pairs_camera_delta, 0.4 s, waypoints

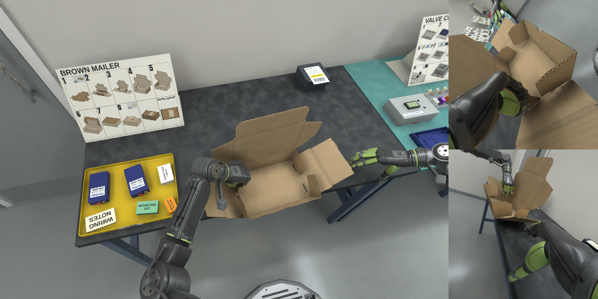R 516 85 883, -43 56 71, -86 -50 -12, 96, tips 15 -12 123, 21 106 124, 4 107 126, -13 107 122, -28 104 102. L 46 122 866, -5 39 92, -96 23 -15, 0, tips 16 -38 124, 24 -50 125, 6 -49 124, -10 -43 56, -22 -42 51. Base. Camera 848, -1 -54 -84

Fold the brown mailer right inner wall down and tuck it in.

R: position x=-39 y=+1 z=-24 rotation rx=+0.1 ry=+0.8 rz=-0.7 thumb thumb_x=+0 thumb_y=+0 thumb_z=+0 index index_x=+0 index_y=+0 index_z=+0 middle middle_x=+0 middle_y=+0 middle_z=+0 ring ring_x=+0 ring_y=-1 ring_z=+0 little little_x=-1 little_y=+0 little_z=+0 | L: position x=-1 y=+3 z=+3 rotation rx=-0.3 ry=+0.3 rz=-0.2 thumb thumb_x=+7 thumb_y=-40 thumb_z=-24 index index_x=-6 index_y=+21 index_z=-12 middle middle_x=-2 middle_y=+15 middle_z=-8 ring ring_x=+0 ring_y=+0 ring_z=+0 little little_x=+1 little_y=+0 little_z=+0 | base forward=+0 left=+0 turn_left=+0.0
